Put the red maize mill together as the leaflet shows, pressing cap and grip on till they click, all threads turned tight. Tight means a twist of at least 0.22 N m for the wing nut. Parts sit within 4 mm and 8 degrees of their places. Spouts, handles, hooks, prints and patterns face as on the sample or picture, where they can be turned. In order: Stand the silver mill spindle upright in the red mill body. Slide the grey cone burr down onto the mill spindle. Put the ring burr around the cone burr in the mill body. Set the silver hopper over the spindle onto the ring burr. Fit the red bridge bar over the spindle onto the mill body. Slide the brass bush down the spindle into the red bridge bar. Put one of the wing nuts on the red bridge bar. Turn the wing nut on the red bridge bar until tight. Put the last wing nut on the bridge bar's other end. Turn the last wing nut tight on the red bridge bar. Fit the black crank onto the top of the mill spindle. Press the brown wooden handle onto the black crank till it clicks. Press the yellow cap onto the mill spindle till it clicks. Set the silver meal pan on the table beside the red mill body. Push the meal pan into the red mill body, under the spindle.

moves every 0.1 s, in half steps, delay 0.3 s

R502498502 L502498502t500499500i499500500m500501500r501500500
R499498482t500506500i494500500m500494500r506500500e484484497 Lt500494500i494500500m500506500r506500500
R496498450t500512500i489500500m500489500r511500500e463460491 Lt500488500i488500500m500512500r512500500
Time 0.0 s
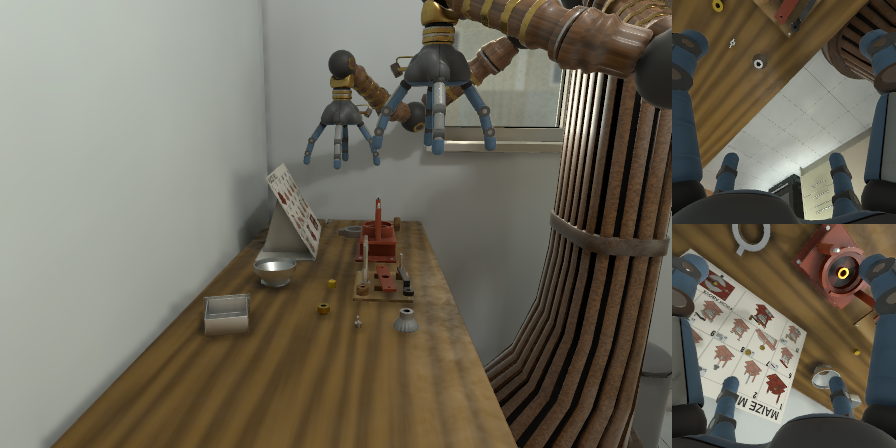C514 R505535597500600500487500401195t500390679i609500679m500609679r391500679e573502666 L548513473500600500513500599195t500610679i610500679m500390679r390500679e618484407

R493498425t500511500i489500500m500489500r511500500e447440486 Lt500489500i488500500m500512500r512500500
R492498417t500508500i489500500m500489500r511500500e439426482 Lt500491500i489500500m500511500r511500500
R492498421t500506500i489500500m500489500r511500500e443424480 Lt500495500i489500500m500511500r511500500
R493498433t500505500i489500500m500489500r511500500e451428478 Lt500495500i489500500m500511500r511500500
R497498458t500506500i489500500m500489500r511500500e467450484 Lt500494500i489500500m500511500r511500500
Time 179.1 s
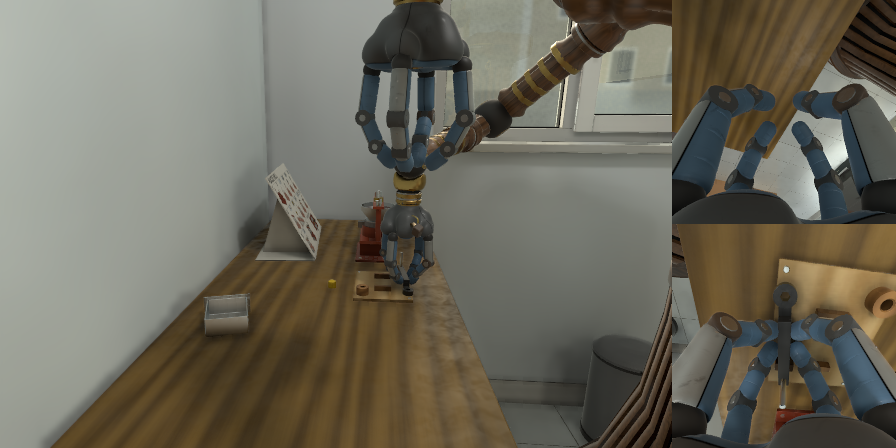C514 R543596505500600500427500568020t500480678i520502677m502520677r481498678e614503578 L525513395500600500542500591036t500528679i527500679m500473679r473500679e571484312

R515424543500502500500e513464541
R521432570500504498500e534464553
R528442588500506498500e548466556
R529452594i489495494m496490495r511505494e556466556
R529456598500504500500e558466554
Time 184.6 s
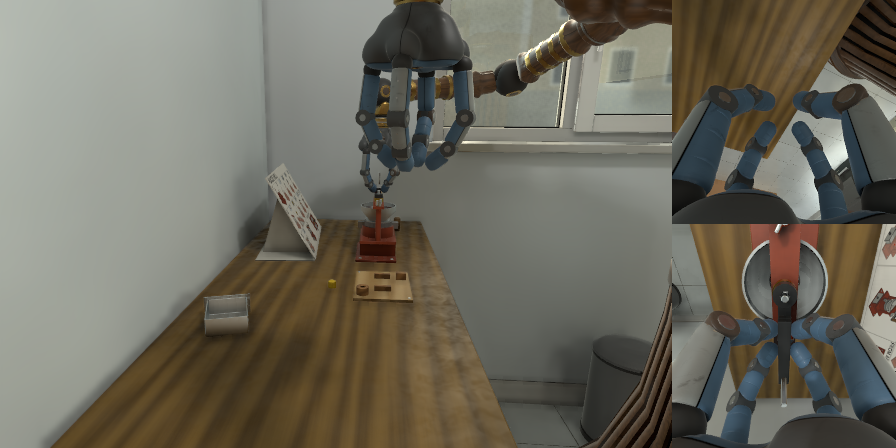C514 R534555590500600496436503577025t500478678i522502678m502522678r479498678e637472609 L525513395500600500542500591036t500528679i527500679m500473679r473500679e571484312

Rt500497501r496501501
Ri501500501
Rm500501500
R502496500m500501500
R502494500
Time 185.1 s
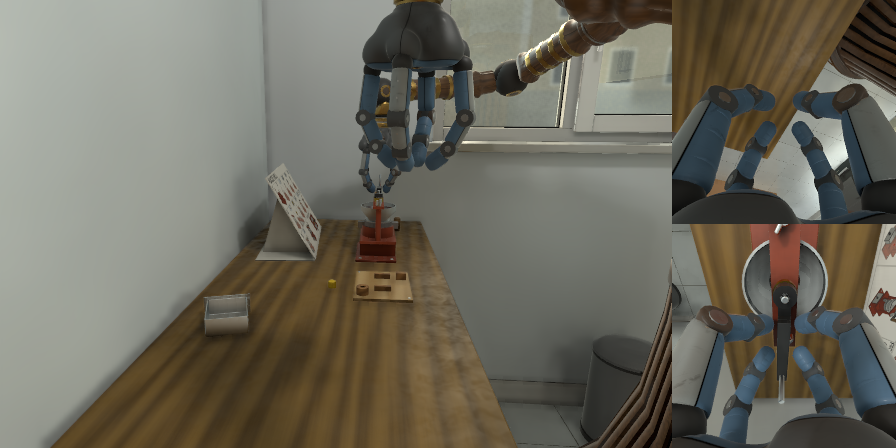C514 R534555590500600496436503577040t500470678i530500679m500529679r470500679e637472609 L525513395500600500542500591036t500528679i527500679m500473679r473500679e571484312

R502488498500498500500
R504474498500494500500
R504456500500488500500
R504436502500476500500
R505424508502466500500e491452513
R515436535502458500500e509448519
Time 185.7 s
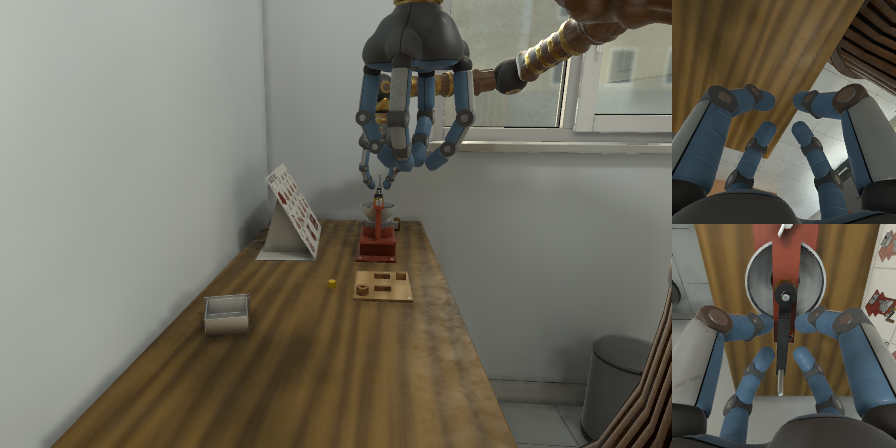C514 R534550590500600496434503575041t500470679i530500679m500530679r470500679e637471610 L525513395500600500542500591036t500528679i527500679m500473679r473500679e571484312

R529460566500454500500e521462518
R538492585500452500500e533482514
R541520591500452500500e533494510
R541536593500452500500e530502506
R539540591502452500500e526504504
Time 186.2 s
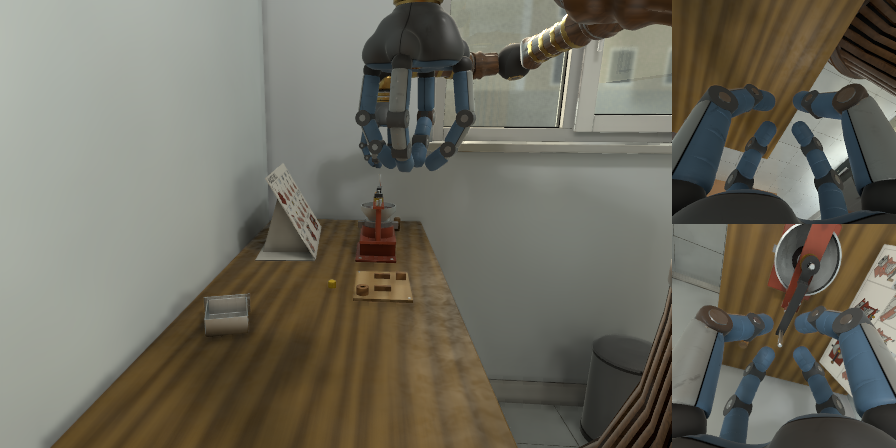C514 R538536600501600498411502546041t500470679i530500679m500530679r470500679e640460614 L525513395500600500542500591036t500528679i527500679m500473679r473500679e571484312

R538542587502452500500e522508502
R538542587502454502500e522510502
R538548583504452502500e516510501
R536556579504452500500e508516497
R531568566502452500500e501524492
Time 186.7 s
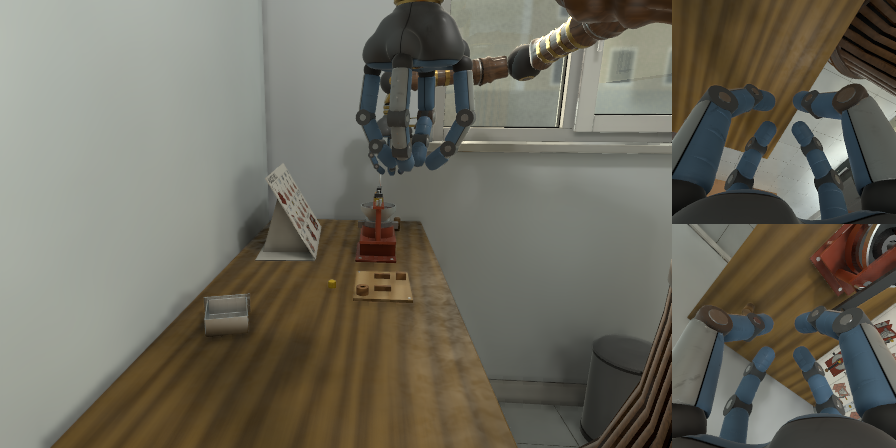C514 R548546625501600498400501501041t500470679i530500679m500530679r470500679e650460616 L525513396500600500542500591036t500528679i527500679m500473679r473500679e571484312

R524580554502452502500e493532489
R515586535502456502500e483536487
R511582519502460502500
R506572506502464502500
R502560500504472502500
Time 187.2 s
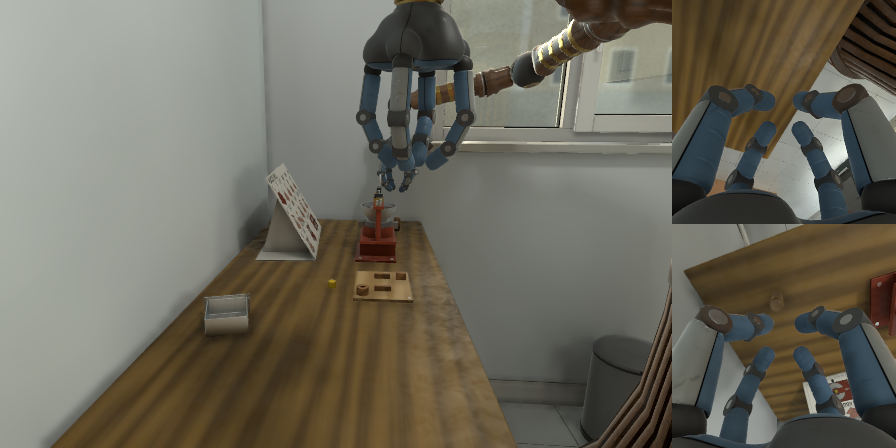C514 R556565644501600499409500457041t500470679i530500679m500530679r470500679e652466615 L525513396500600500542500591036t500528679i527500679m500473679r473500679e571484312

R500544498504484500500
R500530498502492500500
R502514496
R502502498
hold
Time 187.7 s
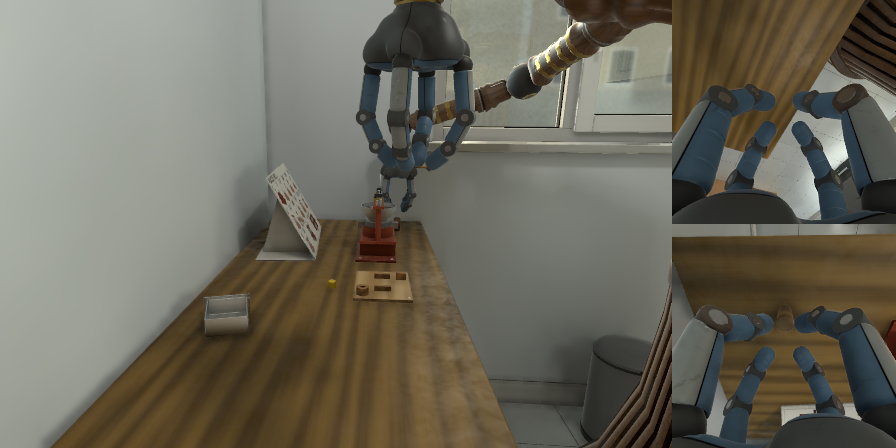C514 R557582646500600500423500436041t500470679i530500679m500530679r470500679e649474612 L525513396500600500542500591036t500528679i527500679m500473679r473500679e571484312

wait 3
R500498498
hold
hold
R502498498
hold
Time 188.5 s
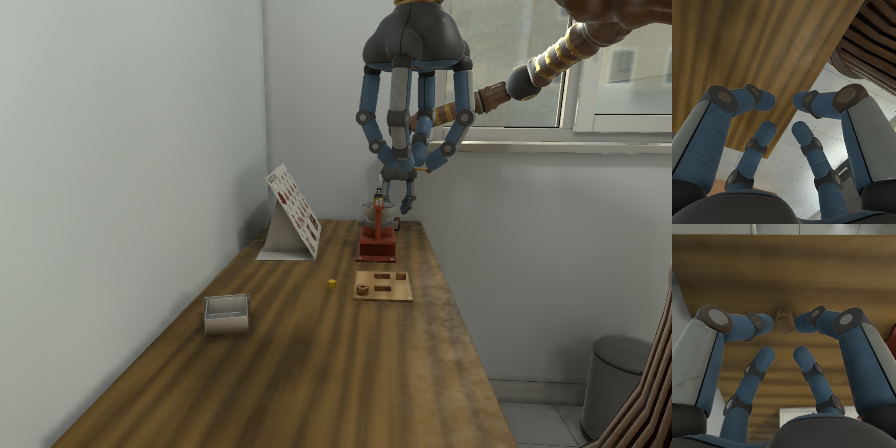C514 R556583646500600500424500435041t500470679i530500679m500530679r470500679e648476611 L525513396500600500542500591036t500528679i527500679m500473679r473500679e571484312

R502502498
R504518498
R504534498e483516489
R504538496e481516489
R502528496
R502514498
hold
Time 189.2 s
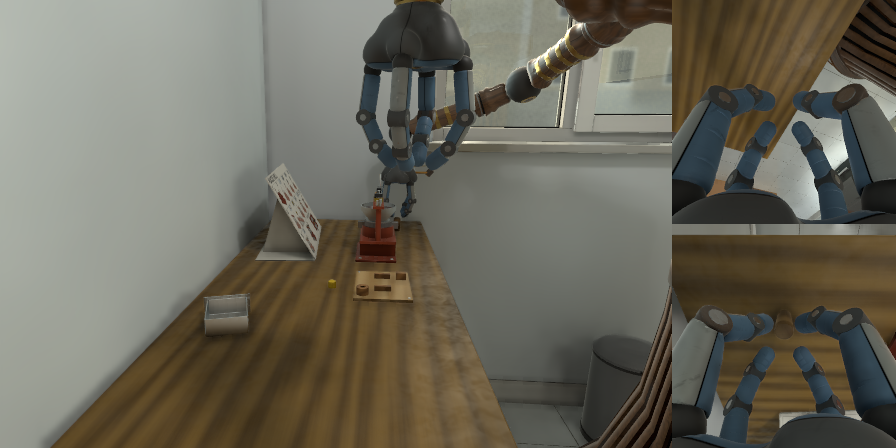C514 R557587646500600500424500436041t500470679i530500679m500530679r470500679e647477610 L525513396500600500542500591036t500528679i527500679m500473679r473500679e571484312

hold
R502498498
Rt500502500i497500500m500498500r502500500
Rt500504500i495500500m500496500r505500500
Rt500504500i494500500m500496500
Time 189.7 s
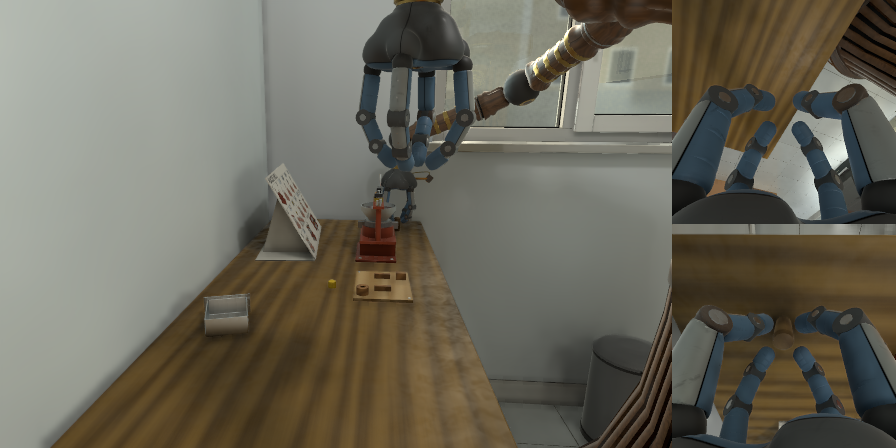C514 R557592646500600500424500435041t500470679i530500679m500530679r470500679e646479609 L525513396500600500542500591036t500528679i527500679m500473679r473500679e571484312

Rt500504500i494500500m500495500r505500500
Rt500504500i494500499m500495500r505500500
Rt500504500i494500499m500495500r505500500
Rt500504500i494500500m500495500r505500500
Rt500504500m500495500r505500500
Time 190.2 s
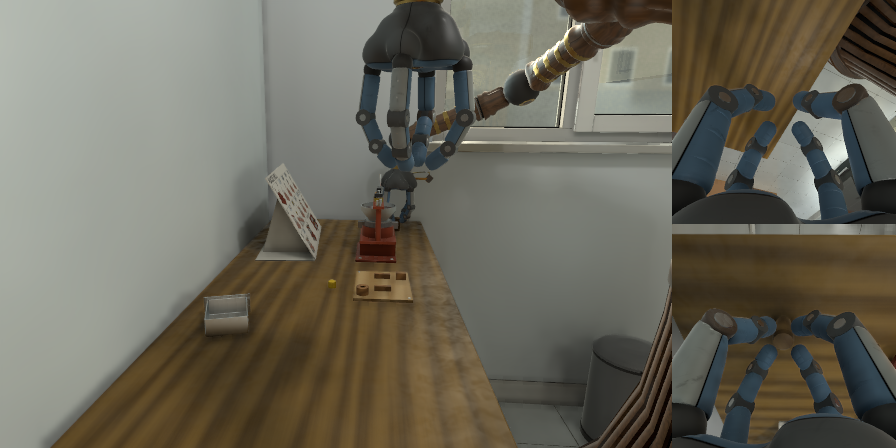C514 R557592646500600500424500435031t500475679i524500679m500525679r475500679e646479609 L525513396500600500542500591036t500528679i527500679m500473679r473500679e571484312

Rt500504500i501500500m500495500r501500500
Rt500500501i501500499m500495500r500500499
Rt500502499i493500497m500496498r506500497
Rt500506496i488500495m500491494r512500494
Rt500510494i484500493m500487492r516500492
hold
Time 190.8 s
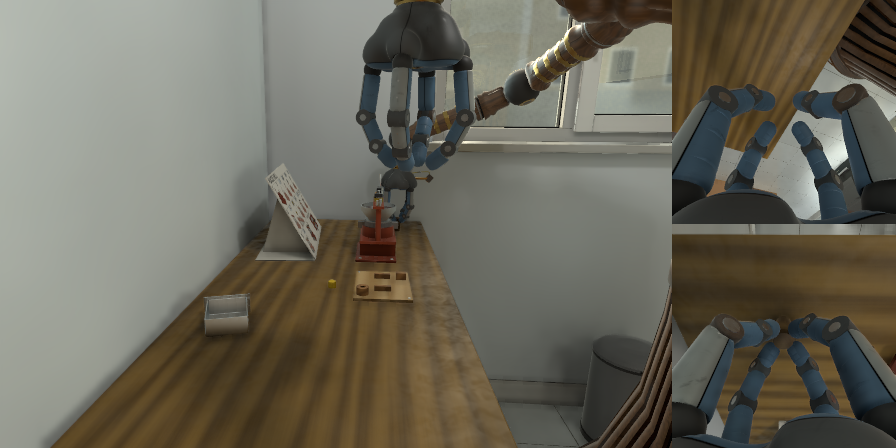C514 R557591646500600500424500435020t500479680i521500679m500519680r478500679e646479609 L525513395500600500542500591036t500528679i527500679m500473679r473500679e571484312

R502496500
R502482500i486499493
R502462498
R502440498
R500424498e513460519
R500408498498500500500e513452521
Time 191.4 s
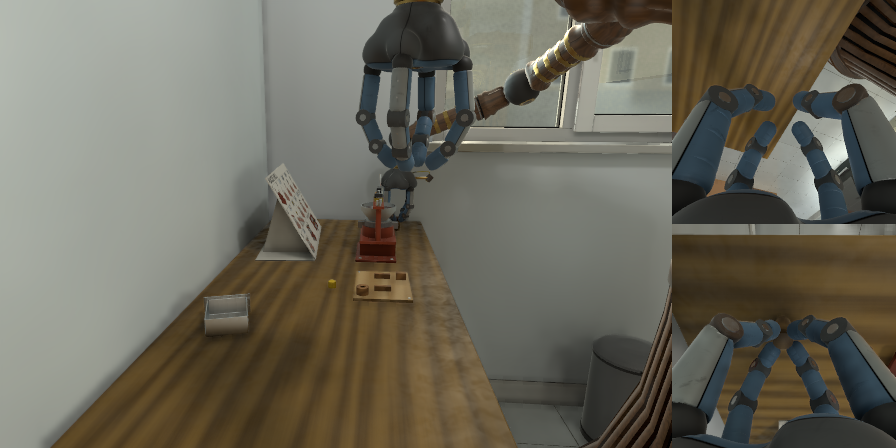C514 R557589646500600500424500436018t500480678i518500679m500518678r480500679e648478610 L525513396500600500542500591036t500528679i527500679m500473679r473500679e571484312

R498398494e515450519
R491398481e509450517
R484402469e499452514
R475410452e489458509
R468416442i485499492m499488493r514499493e479460507
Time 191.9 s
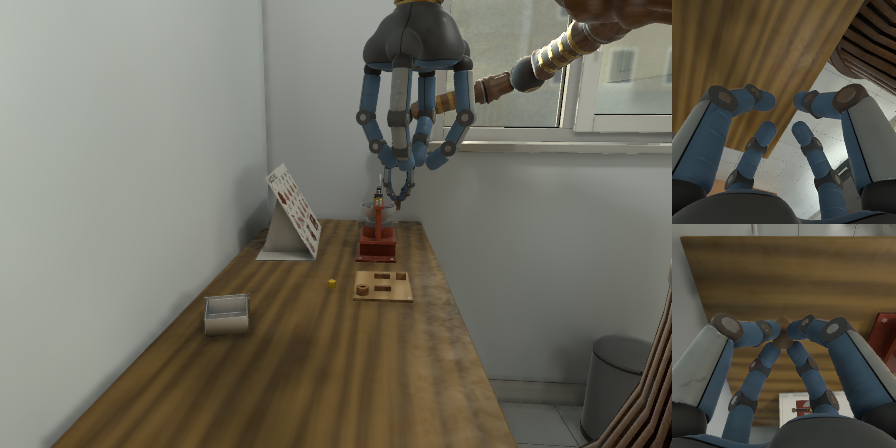C514 R557569645500600500424500435018t500480678i518500679m500518678r480500679e653468615 L525513396500600500542500591036t500528679i527500679m500473679r473500679e571484312

R463426433
R461434427
R459438423
R459442425e458472497
R461446427e456474495
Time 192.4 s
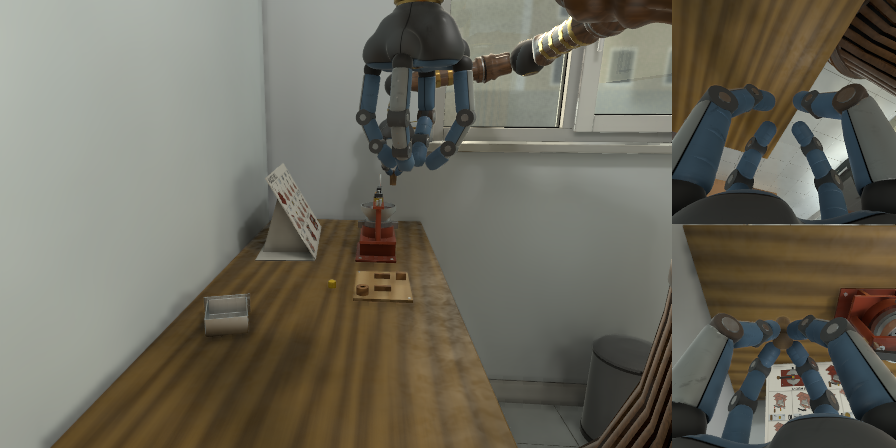C514 R548544630500600500424500435018t500480678i518500679m500518678r479500679e650455618 L525513396500600500542500591036t500528679i527500679m500473679r473500679e571484312

R465454433e458480493
R472468444e461490491
R479486456e467500492
R490508475e480504495
R498520494e488512495
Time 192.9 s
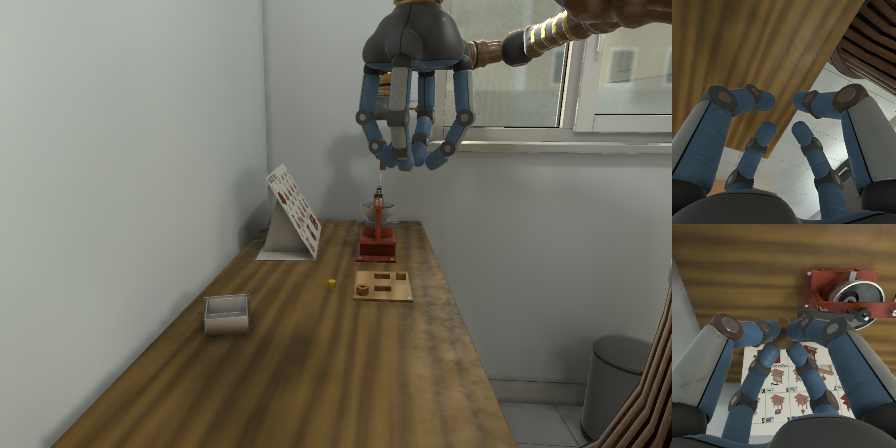C514 R538530612500600500424500435018t500480678i518500679m500518678r479500679e643449617 L525513395500600500542500591036t500528679i527500679m500473679r473500679e571484312

R502514500i485498492m499489494
hold
hold
hold
R506504504492500501500
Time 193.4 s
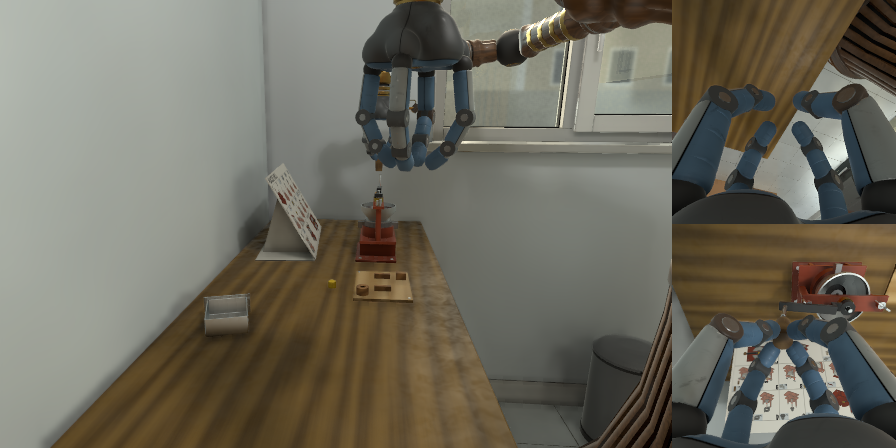C514 R535532606500600500424500435018t500480678i518500679m500518678r479500679e639450616 L525513395500600500542500591036t500528679i527500679m500473679r473500679e571484312

R509510509486500501500
R507514509490500499500
R506514502
R504518498
R502522496
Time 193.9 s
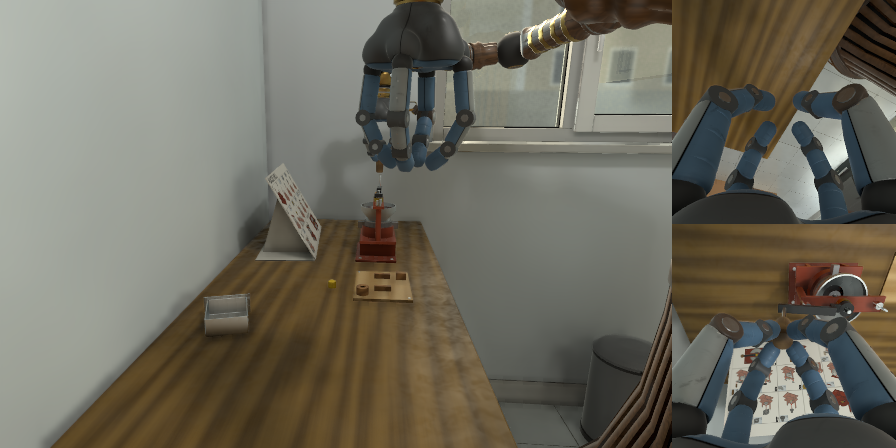C514 R536533607500600494424496436018t500480678i518500679m500518678r479500679e640453616 L525513395500600500542500591036t500528679i527500679m500473679r473500679e571484312

R500524496
R502526496
R502524498
R502520498e492504497
R502510498t499509495i485497491r513499494e492502497
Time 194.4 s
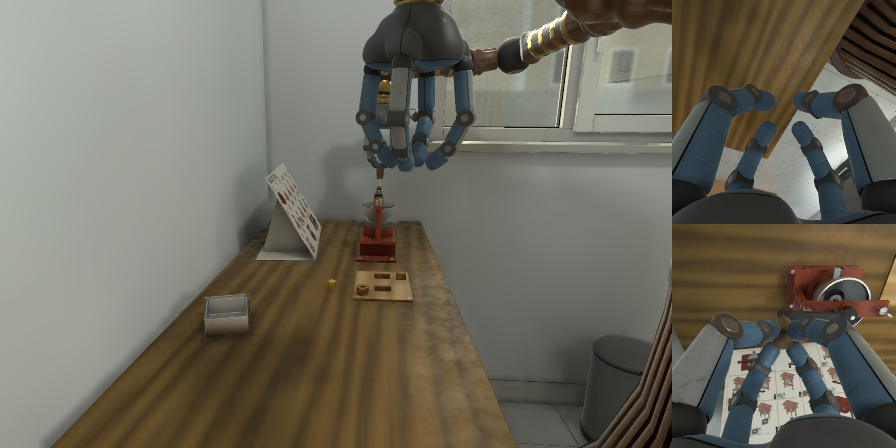C514 R536539607500600493424496435018t500480678i518500679m500518678r479500679e640456615 L525513395500600500542500591036t500528679i527500679m500473679r473500679e571484312

Re494502498
hold
hold
hold
hold
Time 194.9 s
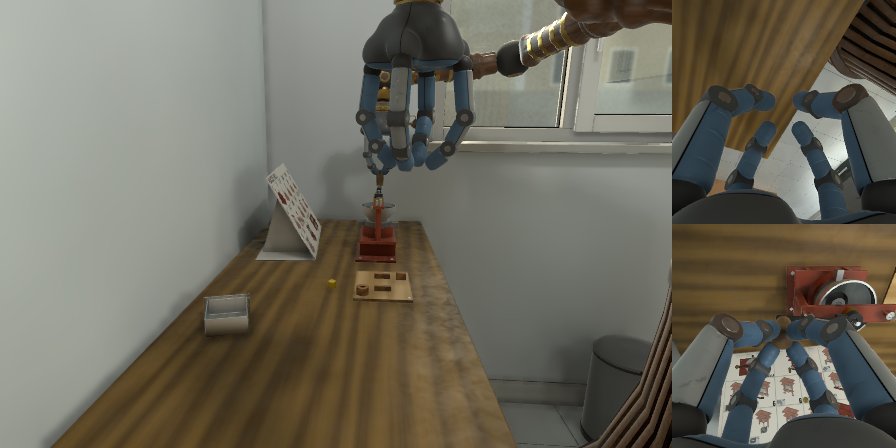C514 R536543606500600493424496435018t500480678i518500678m499518678r479500679e640457615 L525513395500600500542500591036t500528679i527500679m500473679r473500679e571484312

R504508504492500501500t499512493i481497489m499485491r519499490
R503518508486500503500t499521487i468497479m500472482r532500480
R503522508486500503500t499530479i457498465m500460469r544500467
R504522506490500501500t499530479i456498465
R504526502t499530479i457497465r543499467
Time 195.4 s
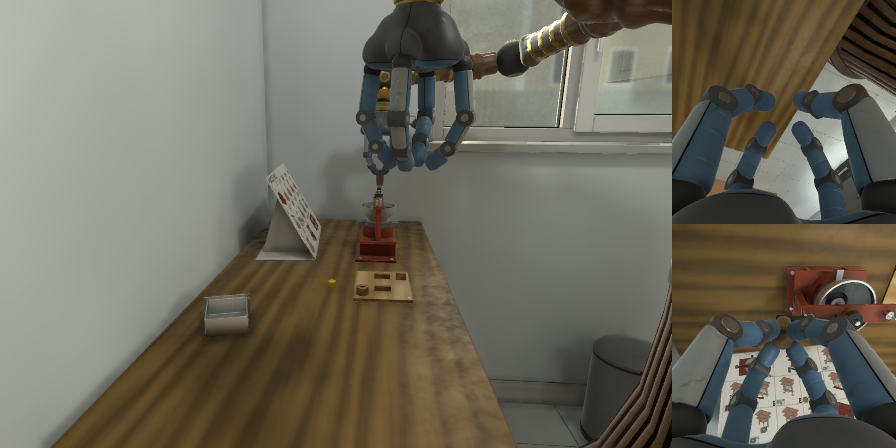C514 R536544607500600491424494436018t500480678i517500678m499518678r479500679e640458615 L525513395500600500542500591036t500528679i527500679m500473679r473500679e571484312

R504534500t500529480i457499466m500459467r544500465
R504534500
hold
hold
hold
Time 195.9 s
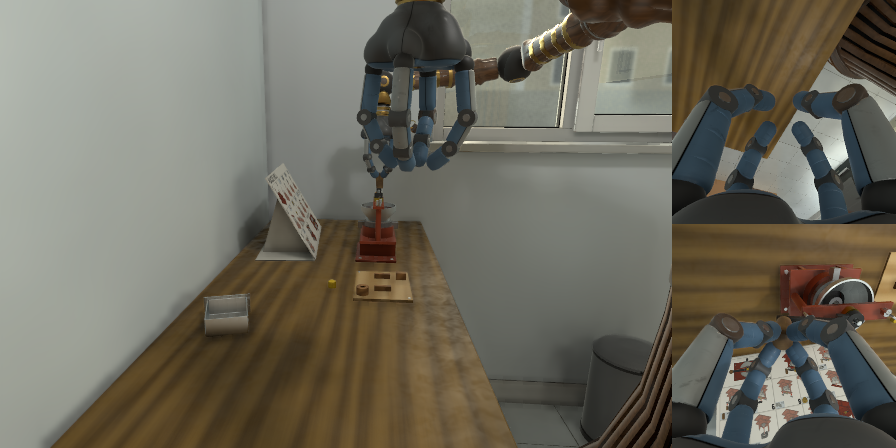C514 R536546608498599483424488436016t500481677i517501678m500517677r480500679e640462614 L525513395500600500542500591036t500528679i527500679m500473679r473500679e571484312

R506512496t500527482i460499470m501462471r542499469
R506496494504500498500t500523486i466499476m501467477r536499475e498486504
R501484488514496497500t500520488i469499480m501471481r533500479e492474503
R497476484522494498500t500518490i472499483m500474483r529500482e484468503
R497472484522494498500t500517490i474499484m500476485r527500483
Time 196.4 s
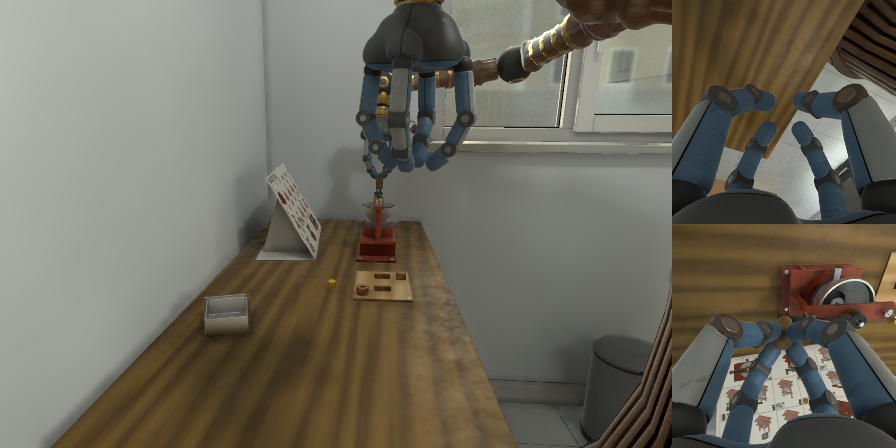C514 R536547608499599483424488436016t500481677i516501677m499517677r480500679e640463614 L525513395500600500542500591036t500528679i527500679m500473679r473500679e571484312

R499478484518496499500t500516491i475500485m500478486r526500484
R499488492512498499500t500515491i476500485m500479487r525500485
R502496498t500515492i477500486m500480488r524500486
Rt500514492r523500486
Rm500481488r523500487
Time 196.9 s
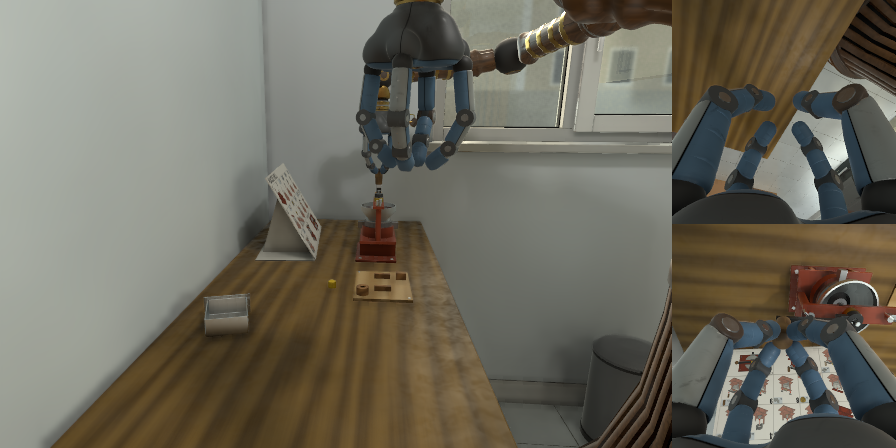C514 R535542605501600499426500432017t500480678i517501678m500517678r480500679e638455615 L525513395500600500542500591036t500528679i527500679m500473679r473500679e571484312

R502498500i478500487r522500487
Rm500481489
R502502502496500502500t500507496i488500494m500490495r512500494
R503510510486500503500t500499500i499500500m500499500r501500500
R503514512484500501500i501500500m500501500r499500500
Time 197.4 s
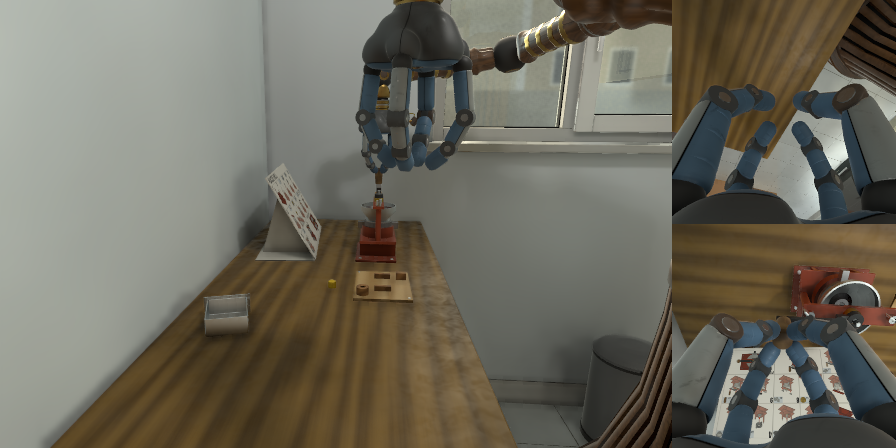C514 R535542605502600501426502432017t500480678i517501678m500517678r480500679e637454615 L525513396500600500542500591036t500528679i527500679m500473679r473500679e571484312

R504508506t500499500i501500500m500501500r499500500
R502490500t500499499i502500499m500502499r499500499
R502468498t500498499i502500499m500502499r498500499
R499452488t500494500i508500499m500507500r494500499
R494446471t500495501i507500500m500507501r495500500e488470501
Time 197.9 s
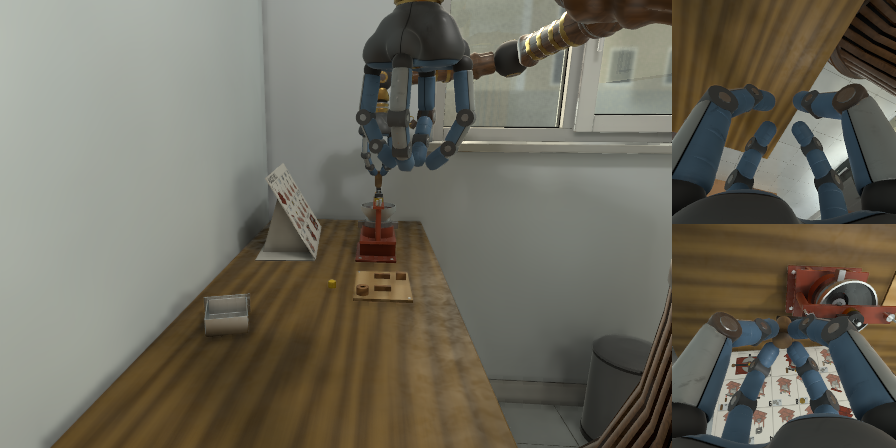C514 R535544607501600493426496432022t500478679i519500679m500519679r478500680e638458614 L525513396500600500542500591036t500528679i527500679m500473679r473500679e571484312

R484464451502500500500m500506501e476476496
R473496426e461498487
R467524407502502500500e449522478
R465534405e446526474
R469538407e444526472
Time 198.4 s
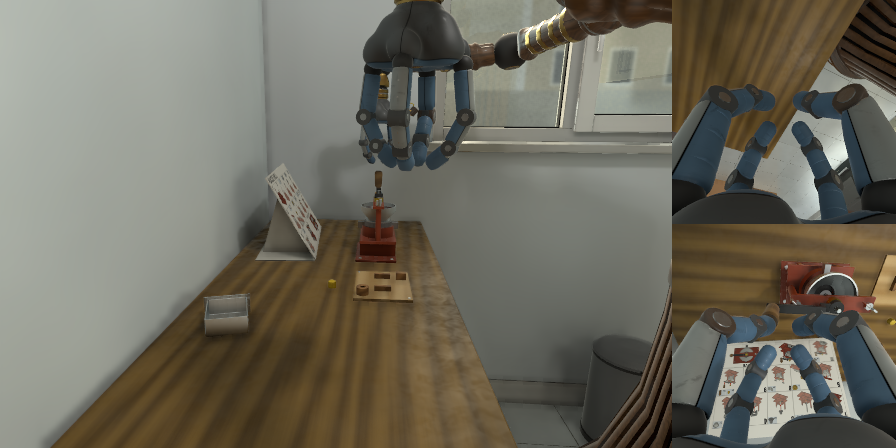C514 R533533601500600494426496432034t500473679i526500678m500526679r473500679e636452615 L525513395500600500542500591036t500528679i527500679m500473679r473500679e571484312

R470540410502500500500e446526470
R468540409e442528466
R468538409502502502500e439526461
R468540409e443526460
R468540411e441528456
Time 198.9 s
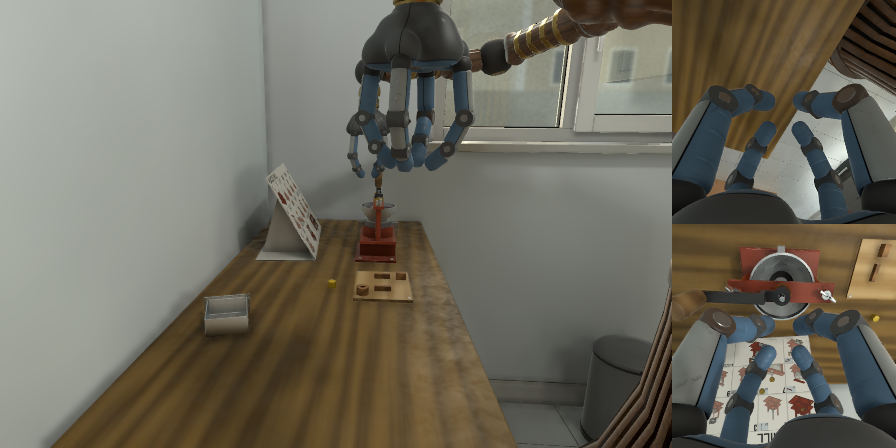C514 R523543576501600496426498433035t500472679i527500678m500527679r473500679e623458608 L525513395500600500542500591036t500528679i527500679m500473679r473500679e571484312

R468540411e439528451
R468538409502500502500e440526447
R468538411502502502500e440526443
R470538412e442526440
R470540412502500502500e443526436
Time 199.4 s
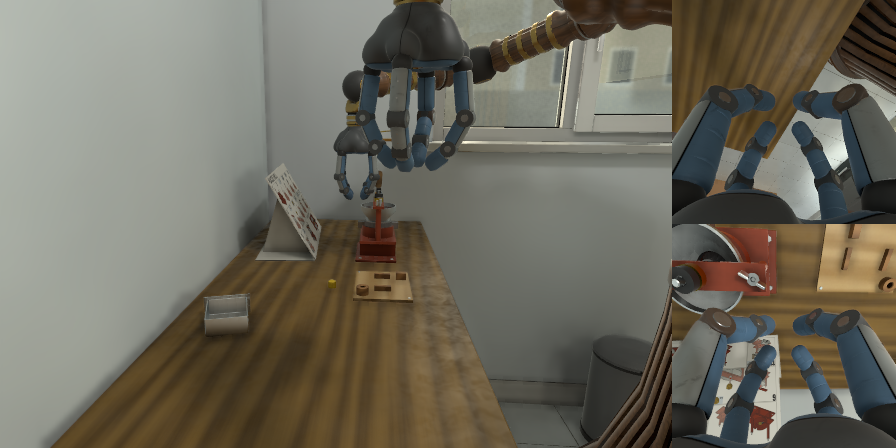C514 R514554551501600497425498434035t500472679i527500678m500527679r473500679e607465597 L525513395500600500542500591036t500528679i527500679m500473679r473500679e571484312

R470540412502500502500e443522432
R472546414502502502500
R472554420
R475562430
R482568447502500502500
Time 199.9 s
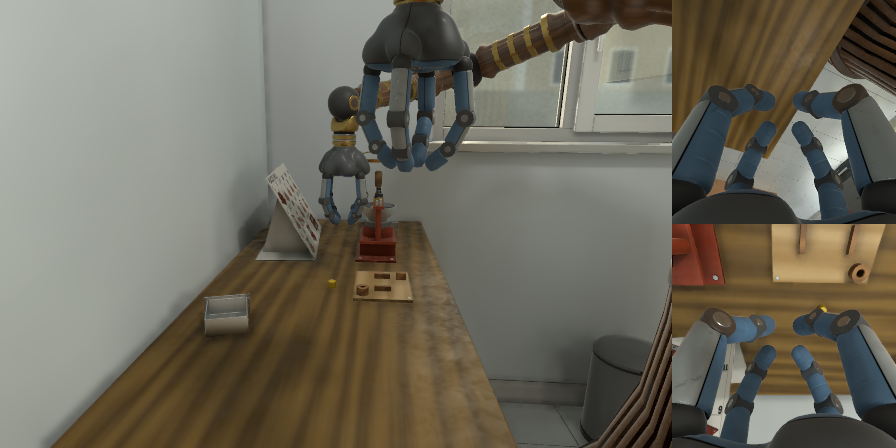C514 R505565526500600499425499434035t500472679i527500678m500527679r473500679e591471580 L525513395500600500542500591036t500528679i527500679m500473679r473500679e571484312

R490568467e478530444
R497562484
R500550496500502502500
R502536502
R502520502
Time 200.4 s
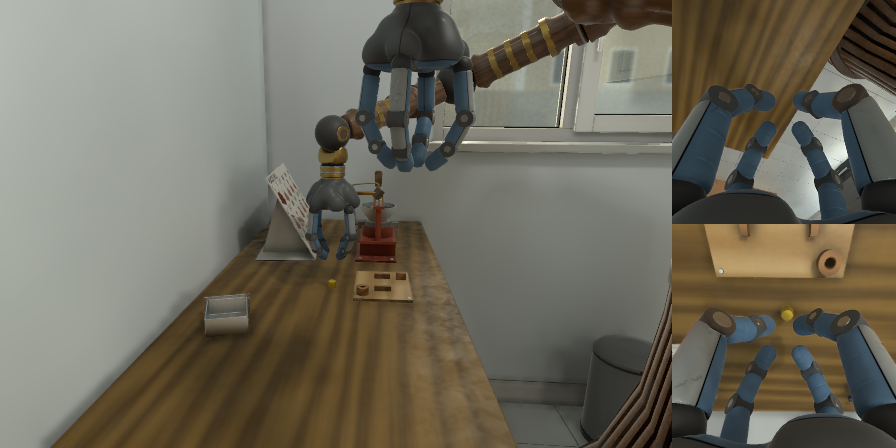C514 R498583509500600500424501435035t500472679i527500678m500527679r473500679e582480562 L525513395500600500542500591036t500528679i527500679m500473679r473500679e571484312

R504508502
hold
hold
hold
hold
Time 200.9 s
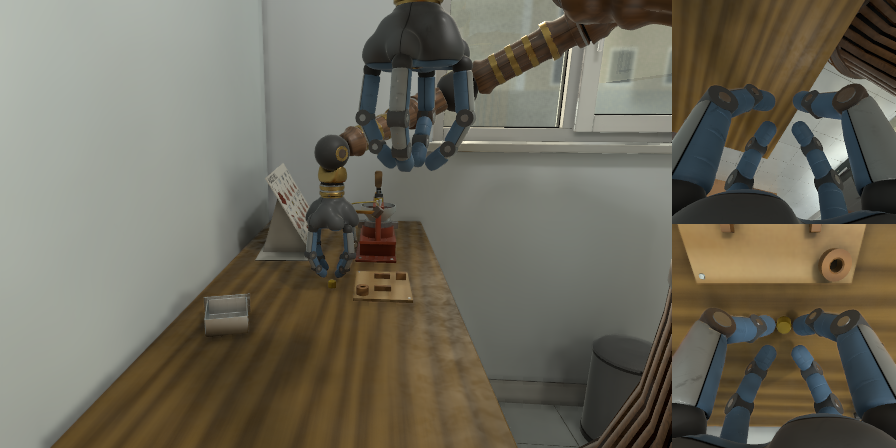C514 R498592508500600500423500436035t500472679i527500678m500527679r473500679e582484558 L525513395500600500542500591036t500528679i527500679m500473679r473500679e571484312

hold
hold
R504498502
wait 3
R502518498
R504536498
R504538498500498500500
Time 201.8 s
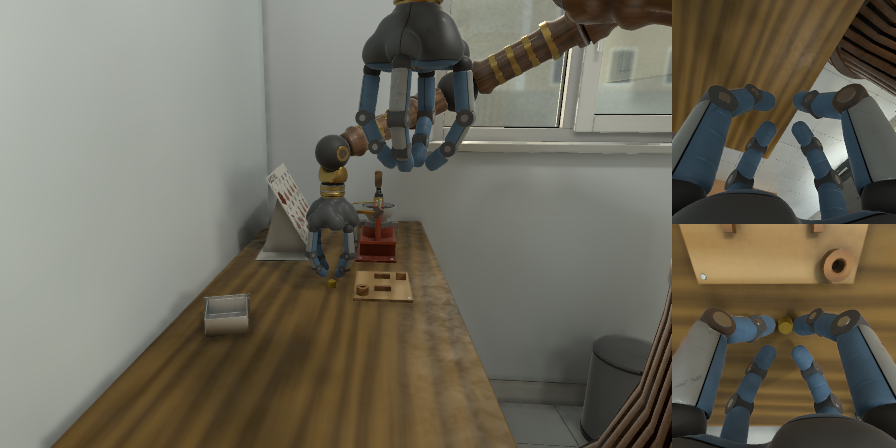C514 R498592509500600500423500436035t500472679i527500678m500527679r473500679e583484559 L525513395500600500542500591036t500528679i527500679m500473679r473500679e571484312

R502528500e494508477
R502514500
hold
hold
Rt500503500i498500500m500497500r503500500
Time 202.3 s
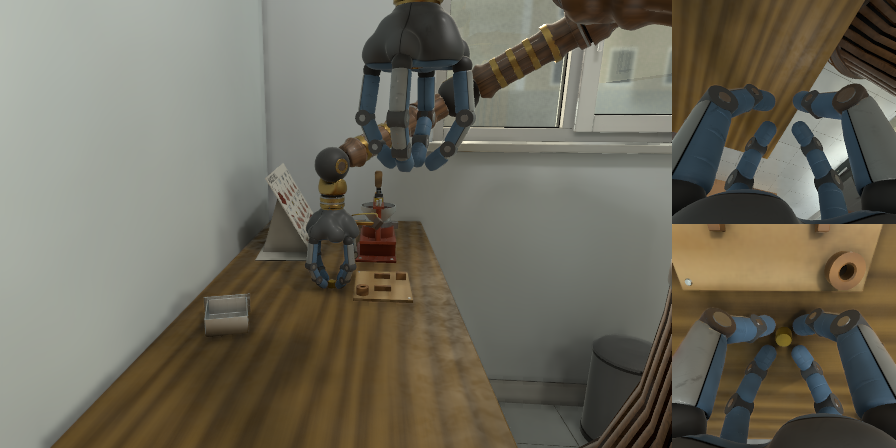C514 R498600508500600500424500435035t500472679i527500678m500527679r473500679e582488554 L525513395500600500542500591036t500528679i527500679m500473679r473500679e571484312

Rt500505500i496500500m500495500r505500500
Rt500505500r505500500
Rt500505500i496500500m500495500r505500500
Rt500505500i496500500m500495500r505500500
Rt500505500i496500500m500495500r505500500
Rt500505500i495500500m500495500r506500500
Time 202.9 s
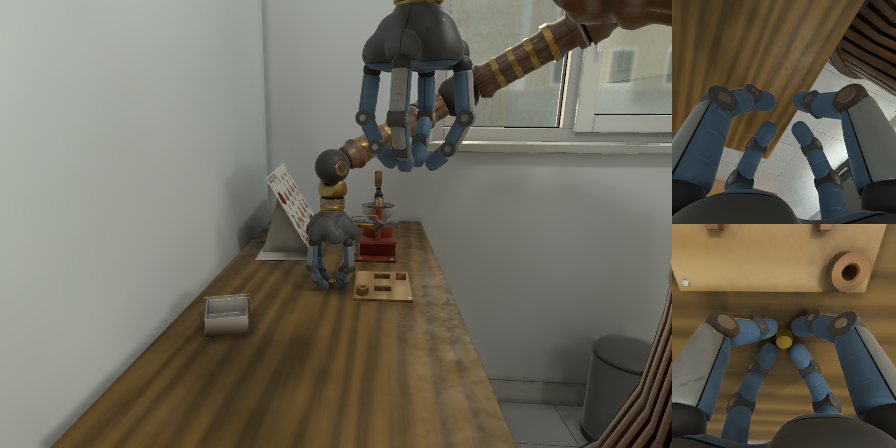C514 R498600508500600500424500435027t500477679i524500679m500524679r476500679e582487554 L525513395500600500542500591036t500528679i527500679m500473679r473500679e571484312

Rt500501500i495500500m500499500r506500500
Ri495500500r501500499
Rt500504498i496500498m500494497r505500497
Rt500508496i492500494m500489494r510500494
R504500502t500511494i488500492m500484492r515500492
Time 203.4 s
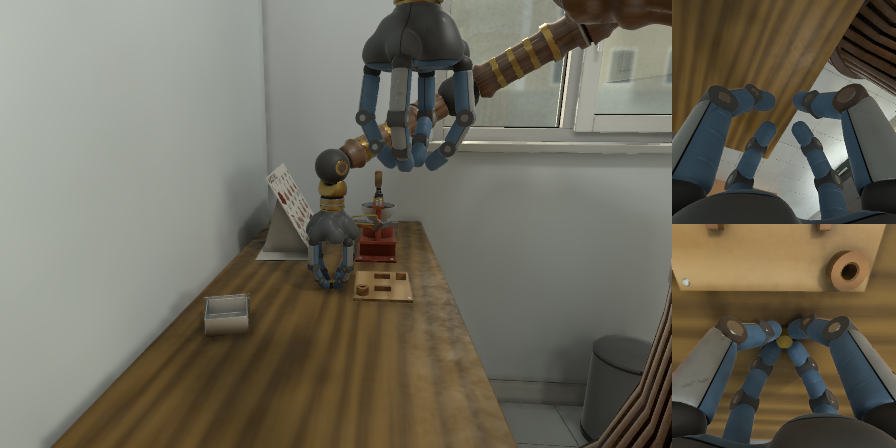C514 R498600508500600500424500435018t500482680i519500679m500519680r482500680e582487554 L525513395500600500542500591036t500528679i527500679m500473679r473500679e571484312

R504496500r515500492
R504482500500504500500
R502462502500510500500
R504442506500520500500
R509428513500528500500e504474532
